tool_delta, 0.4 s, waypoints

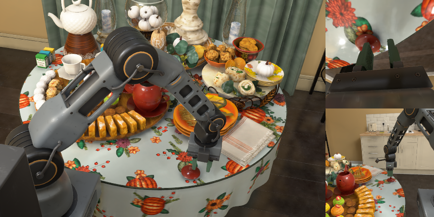R 162 829 777, 0 100 0, 98 0 -19, 32. Camera 1634, 3 62 78, 100 -5 0

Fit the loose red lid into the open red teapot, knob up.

R496476477499500500510
